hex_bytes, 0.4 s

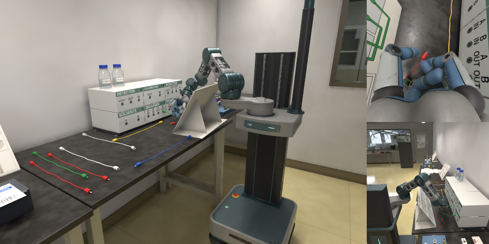R -64 397 1486, -46 71 -53, -52 27 81, 10, tips 0 -41 157, 7 0 150, 0 -12 139, 23 0 98. Base. Camera 1250, -1 29 96, 100 2 0

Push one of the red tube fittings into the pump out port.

7EC81081C7FE7F37ECE61800800800800800800800800800800800800800800800
